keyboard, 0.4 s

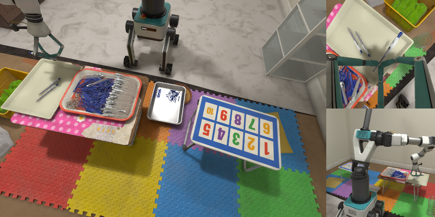R -564 607 583, -17 96 -22, 2 23 97, 3, tips 0 -12 166, 4 4 167, -5 3 168. Base. Camera 709, 5 89 46, 100 -6 0

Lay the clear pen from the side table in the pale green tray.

> a8 f62 s15 i10 l7 x3
